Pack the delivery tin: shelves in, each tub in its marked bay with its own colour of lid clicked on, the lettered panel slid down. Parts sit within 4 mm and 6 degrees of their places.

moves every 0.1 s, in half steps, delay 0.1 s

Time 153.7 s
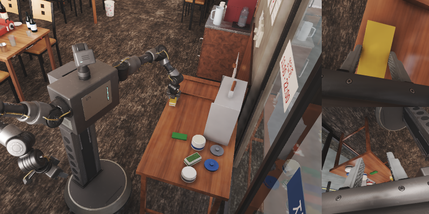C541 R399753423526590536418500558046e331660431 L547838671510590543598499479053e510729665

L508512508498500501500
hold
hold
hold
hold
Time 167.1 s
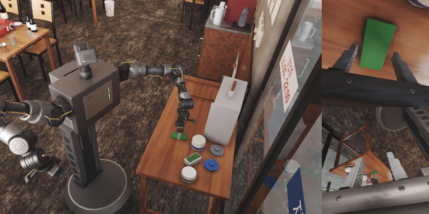C541 R400753424525590536418500558046e330660431 L554841571500600500481500402070e539736618

hold
L499516503
L497530503
L498532501
L499522498500498500500
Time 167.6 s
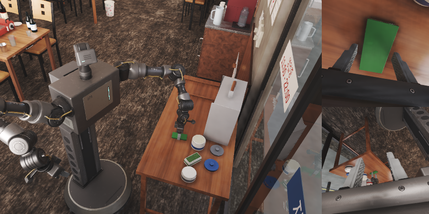C541 R400753424525590536418500558046e330660431 L554845572500600500481500402070e539738618

L500512500
hold
hold
L500502500500500500460
L500502500500500500460
L500502500500500500460
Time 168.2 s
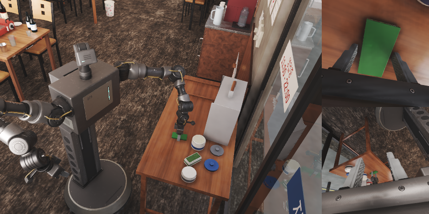C541 R400753424525590536418500558046e330660431 L554847572501600500482500402070e539739617

L500502500500500500460
L500502500500500500490
L500502500500500500490
L498502501500500500490
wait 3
L500502500
hold
hold
L502476499500498500500
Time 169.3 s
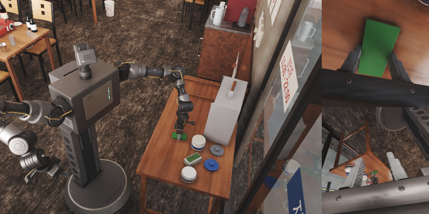C541 R400753424525590536418500558046e330660431 L553847571500600500482500402053e539739617

L502450495500494500500
L505424485500484500500
L505412476501474502500
L510412468501466502500
L512424456500464500500e512460471
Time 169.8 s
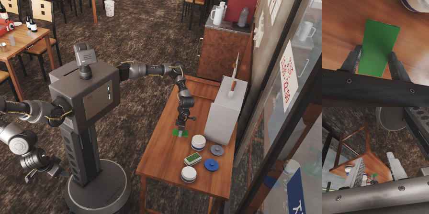C541 R400752424525590536418500558046e331660431 L554834569500600500492500400053e540733619

L517444441500466500500
L520464429501468502500
L525482414501466502500
L527494404502466499500
L525506405501468497500
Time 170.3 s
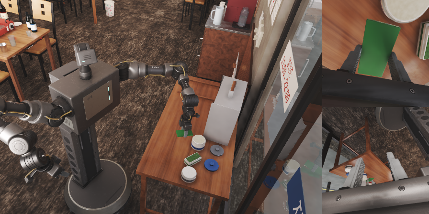C541 R400752424525590536418500558046e330660431 L559821553499600500523500403053e543727606

L524516412499468498500
L521532426498466501500
L517542443500466500500
L508534468499478498500
L502514488499492498500
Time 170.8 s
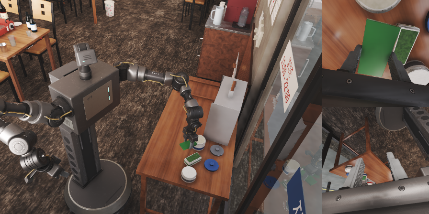C541 R400753424525590536418500558046e330660431 L564826532499600500551501414053e543733583

hold
hold
hold
L502500499
L509506485498500496500
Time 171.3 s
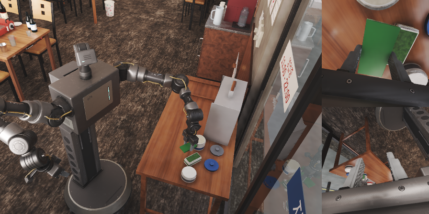C541 R400752424525590536418500558046e330660431 L564828531500600500554500416053e542734581

L519518462494500492500
L526526444493500488500
L529530436492498486500
L526530448495498487500
L521528472497500493500
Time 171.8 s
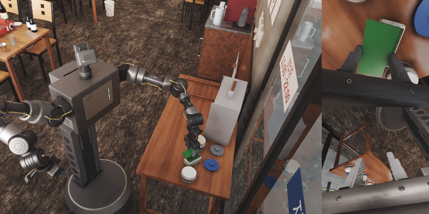C541 R400753424525590536418500558046e330660431 L569833520507600496554493416053e540738573

L516522491
L516510498
L515504500501500502500
L510506498505500507500
L504512498507500512500
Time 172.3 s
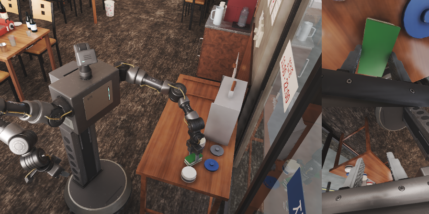C541 R400752424525590536418500558046e330660431 L574837517510599494554490416053e538741567

L500516500508500514500
L498512501506500510500
L498508501504500505500
hold
hold
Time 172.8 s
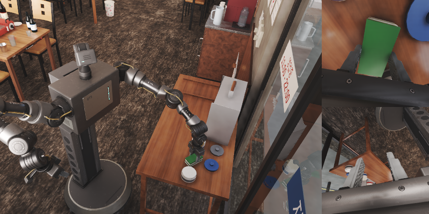C541 R400753424525590536418500558046e330660431 L574839516501600500555500416053e533744554

hold
L500516500
L500526500
L498534501
L498540501
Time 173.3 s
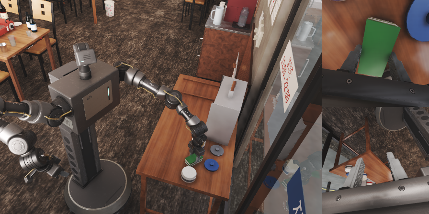C541 R399752424525590536418500558046e330660431 L574839516501600500555500416053e532745553

L498542501
hold
hold
hold
L498522501
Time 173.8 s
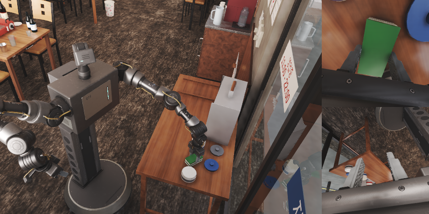C541 R399753424526590536418500558046e330660431 L574839516501600500555500416053e531746552

L498504501
L498498501
L498498501499500503517
hold
L496498500500500500500
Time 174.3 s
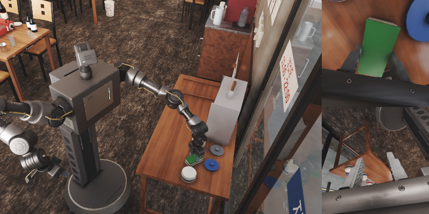C541 R400753424525590536418500558046e330660431 L574839516500600500555500416053e533744555

L500500500
hold
hold
L500496500
L500482500
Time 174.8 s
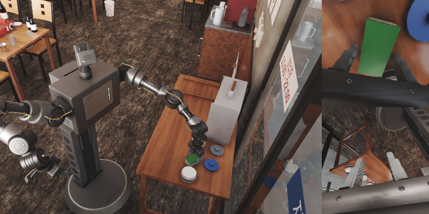C541 R400752424525590536418500558046e330660431 L574839516500600500555500416070e533744555

L502468499500502500500
L508468499500508496500
L514476498501516491500
L524484496501524487500
L531490496502530484476
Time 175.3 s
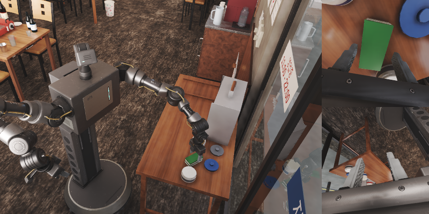C541 R400753424525590536418500558046e330660431 L576833516504600500550498413070e535740557

L533494495501532482500
L534494492501534482500
L534494492501534482500
L534494492500532480500
L532492493500532480500
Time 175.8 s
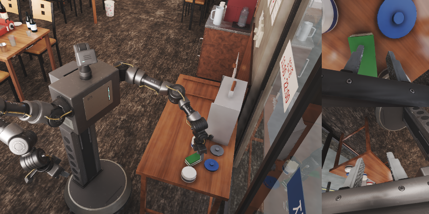C541 R400753424525590536418500558046e330660431 L584831514518598498522494403046e536737559

L534492492502534480500e506486510
L534492492503532481500e503484507
L534494492501532482500
L532492493501532482500
L532492493501534482500
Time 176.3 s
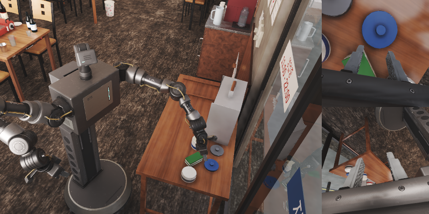C541 R400753424525590536418500558046e330660431 L593829512533594492492494400046e538734562

L530492490500534480500e506506526
L531496491501532482500
L529508492500526485500
L527524491500522489500
L520546492500512494500e488554488
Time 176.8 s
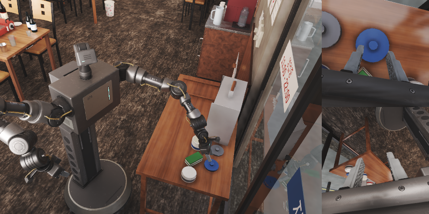C541 R400752424525590536418500558046e330660431 L601828510544588482464499407046e539735566

L517558493e478564474
L509544496499500498500
hold
L500500500
hold
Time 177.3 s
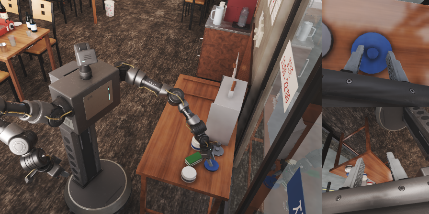C541 R400753424525590536418500558046e330660431 L604838508546587479459500409046e535745562

hold
hold
L502516504
L502528506
L502532504
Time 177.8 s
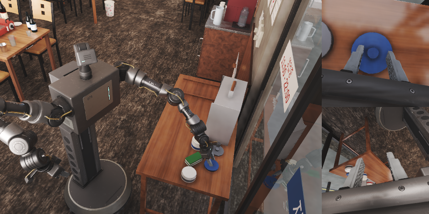C541 R400753424525590536418500558046e330660431 L604838508546586479459500409046e535746561

L502522499
L500514500
hold
hold
L499506503501500502460
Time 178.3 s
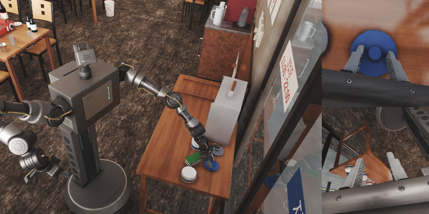C541 R400753424525590536418500558046e330660431 L605843509546586479459500409046e533751559

L499506503501500502460
L499506503501500502460
L497506499500500500465
L500506500
hold
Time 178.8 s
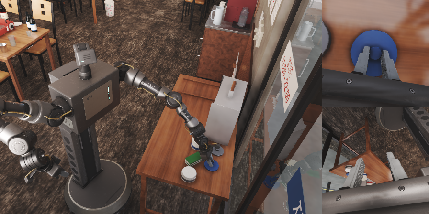C541 R400753424525590536418500558046e331660431 L605843509546586479459500409024e533751559

hold
hold
L495478504
L491448510501496502500
L483416522500490500500
L469404535500486500500
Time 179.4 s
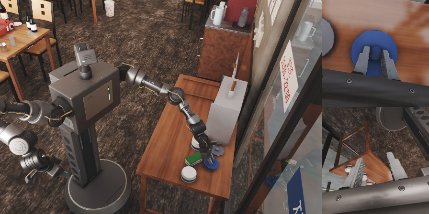C541 R400753424525590536418500558046e330660431 L603836510546587481461500408024e536745564

L461398542500486500500
L460404545501484502500
L456426551501484502500e511436558
L451454559501482502500
L441492570500482500500
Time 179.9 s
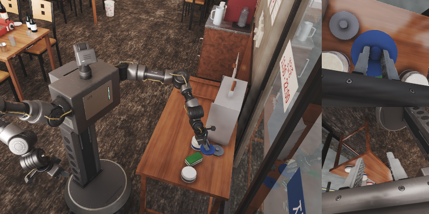C541 R400752424525590536418500558046e330659431 L593814522549586487474500404024e543726582

L437518572500482500500
L457520548
L484508518501494502500
hold
L499500498
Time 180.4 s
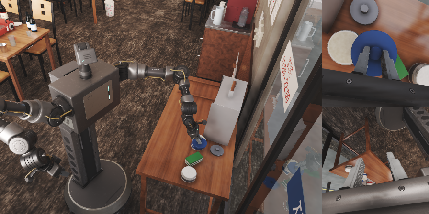C541 R400752424525590536418500558046e331659431 L583816534549587492484500401024e544725593

L500502504502500499500
L505512533506500498500
L509524559510500498500
L512530575514502496500
L510530572514502496500
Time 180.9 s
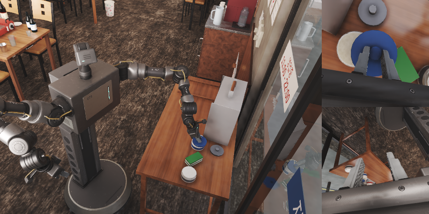C541 R400753424525590536418500558046e331659431 L584819541550586496484505401024e544726595

L506530550510500498500e500508515
L501526523
L503516512
L504506514
L502504514494500500500
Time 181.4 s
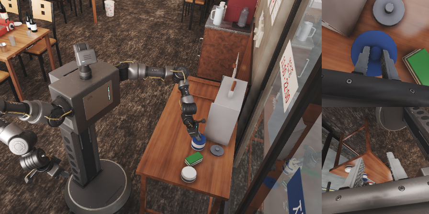C541 R400753424525590536418500558046e330660431 L586825550551586501484511402024e543728599

L499506509488500503500
L499512507486500504500
L500514504486500504500
L501512502492500501500
hold
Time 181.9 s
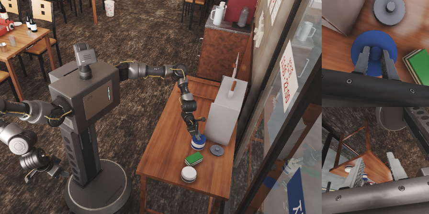C541 R400753424525590536418500558046e330660431 L586827552550586493484501401024e542730607

L500506500
hold
hold
L501516502
L501526502
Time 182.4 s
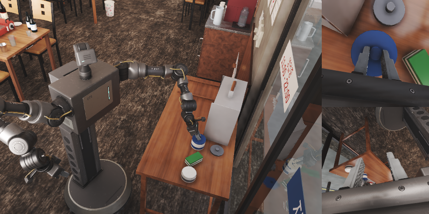C541 R400753424525590536418500558046e331660431 L586827552550586492484500401024e542730608

L501536502
L499544503
L499544503
hold
hold
